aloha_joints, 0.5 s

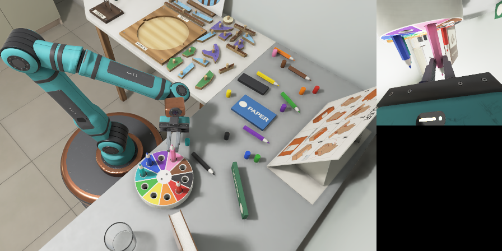R joints -21 -21 139 -83 87 117, 453 -88 119, 34 -93 -14, 94 34 0, 19. Base. Camera 704 -513 1027, -22 50 -84, 92 39 -1
[-0.360, -0.364, 2.419, -1.441, 1.514, 2.049, 0.17, 0.000, 0.000, 0.000]

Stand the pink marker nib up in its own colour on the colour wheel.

[-0.361, -0.335, 2.460, -1.444, 1.506, 2.118, 0.12, 0.000, 0.000, 0.000]
